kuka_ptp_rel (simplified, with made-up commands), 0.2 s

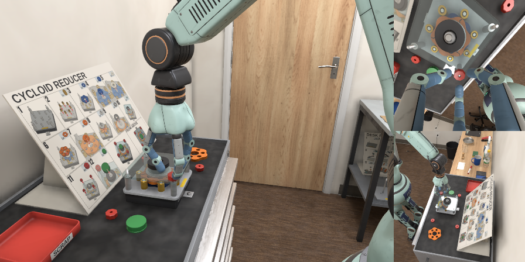R joints 16 12 111 2 52 160, 412 -116 1064, 0 0 -100, -100 -6 0, 34, tips 0 -25 147, 22 12 147, -22 12 147. Torso joints 304. Base. Camera 222 431 1380, 22 -90 -37, -97 -24 0

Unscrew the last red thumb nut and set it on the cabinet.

PTP_REL {A1 -0.19, A2 0.65, A3 1.02, A4 0.02, A5 -1.70, A6 1.28}
GRIP(34.2)
